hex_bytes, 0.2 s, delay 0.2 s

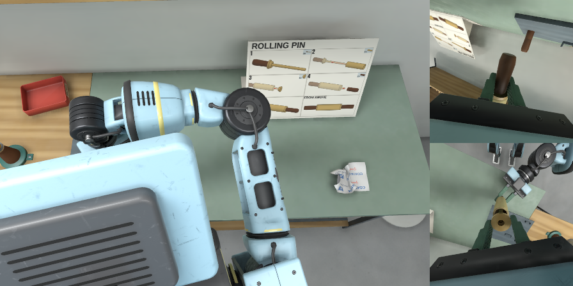R -244 774 273, 0 100 -1, -80 0 -60, 38. L -239 969 276, 33 -1 94, -94 1 33, 24. Base. Camera 1097, 0 93 37, 100 0 0

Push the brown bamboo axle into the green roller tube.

7FD8018BC800800800FF8800800800800800800FFF800800800
